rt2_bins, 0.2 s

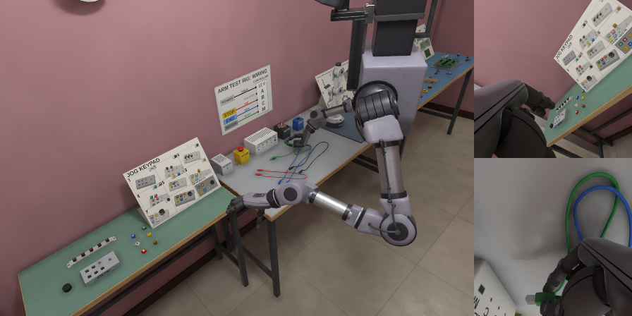R 411 -427 61, 95 32 -7, -17 28 -95, 0, tips 15 36 124, 21 57 125, 5 45 63, -12 43 56, -28 41 51. L 442 383 263, 43 27 -86, -89 26 -37, 96, tips 15 12 123, 26 -105 124, 5 -106 125, -16 -106 122, -40 -102 103. Base. Camera 161 1093 1067, 30 -76 -58, -95 -28 -12

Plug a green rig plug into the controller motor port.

0 128 126 127 133 124 122 255 128 128 128 128 128 128 128 128 128 128 128 128 128 128 128 128 128 128 128 128 128 0 128 128 128 128 128 128 128 128 128 128 128 128 128 128 128 128 128 128
